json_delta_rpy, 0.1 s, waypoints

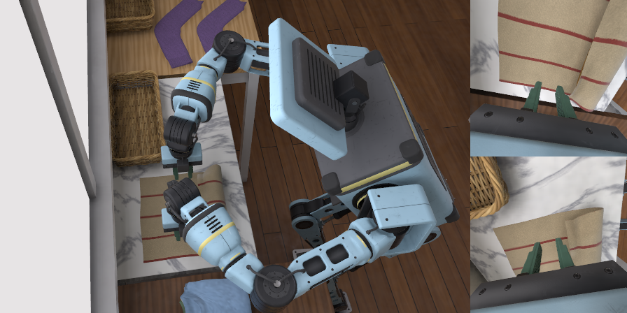R 562 -62 67, -1 1 -100, -100 -1 1, 29. L 573 136 65, 0 0 -100, -100 -1 0, 29. Base. Camera 590 803 1389, -12 -56 -82, -99 14 4

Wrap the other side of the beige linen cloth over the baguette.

{"right": {"position": {"x": 81.5, "y": -2.8, "z": -24.7}, "rotation": {"roll": -0.5, "pitch": -0.1, "yaw": 0.3}}, "left": {"position": {"x": 71.0, "y": -2.0, "z": -21.7}, "rotation": {"roll": 0.0, "pitch": -0.4, "yaw": -0.5}}, "base": {"forward": -0.2, "left": -0.4, "turn_left": 0.0}}
